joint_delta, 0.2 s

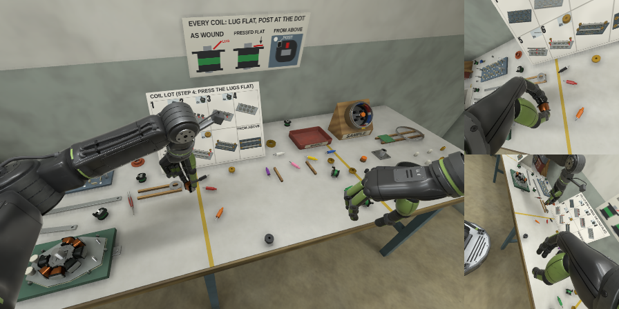R joints 101 81 -93 124 113 -62 -29, 363 -242 1013, 2 0 -100, 36 93 1, 29, tips 15 24 124, 23 68 125, 6 69 126, -10 41 66, -21 39 60. L joints 74 37 -70 103 61 -109 104, 483 163 939, -22 -22 -95, -66 -69 31, 19, tips 15 -30 124, 24 -63 125, 7 -65 125, -10 -43 56, -22 -42 51. Torso joints 406. Base. Head 6 41. Camera 107 7 1382, 75 7 -66, 10 -100 0

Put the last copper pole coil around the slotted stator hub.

R499503500499502499496500t500500500i500500500m500499500r500500499l500500500 L501496499499500498502485t501490497i499506498m500504499r500500500l500500500 B481554556 E501500
